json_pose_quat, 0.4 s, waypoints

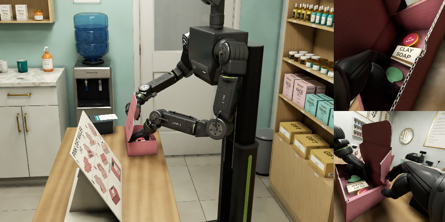R 376 -238 106, 15 63 -77, 85 32 43, 28, tips 13 18 104, 19 58 105, 5 59 105, -8 33 56, -18 33 50. L 392 -55 14, 1 -1 -100, -80 59 -1, 62, tips 10 0 104, 21 -75 106, 6 -73 105, -8 -34 53, -18 -33 47. Base. Camera 801 1561 768, -30 -90 -32, -95 31 1
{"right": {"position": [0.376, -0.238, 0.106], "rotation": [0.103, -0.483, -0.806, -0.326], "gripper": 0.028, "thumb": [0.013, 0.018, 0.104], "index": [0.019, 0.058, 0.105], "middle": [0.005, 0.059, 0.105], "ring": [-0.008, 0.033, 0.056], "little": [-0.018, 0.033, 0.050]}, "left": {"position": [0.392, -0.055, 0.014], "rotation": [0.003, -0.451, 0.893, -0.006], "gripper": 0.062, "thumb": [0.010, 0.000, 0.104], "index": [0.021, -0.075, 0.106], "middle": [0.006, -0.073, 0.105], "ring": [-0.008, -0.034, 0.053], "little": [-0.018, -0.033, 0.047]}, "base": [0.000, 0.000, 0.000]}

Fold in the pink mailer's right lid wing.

{"right": {"position": [0.388, -0.200, 0.111], "rotation": [-0.040, -0.469, -0.808, -0.354], "gripper": 0.027, "thumb": [0.013, 0.019, 0.104], "index": [0.020, 0.056, 0.105], "middle": [0.005, 0.060, 0.105], "little": [-0.017, 0.033, 0.050]}, "left": {"position": [0.391, -0.053, 0.002], "rotation": [0.003, -0.453, 0.892, -0.002], "gripper": 0.047, "thumb": [0.013, -0.012, 0.104], "index": [0.020, -0.071, 0.106], "middle": [0.006, -0.071, 0.105], "ring": [-0.008, -0.034, 0.051], "little": [-0.017, -0.034, 0.045]}}
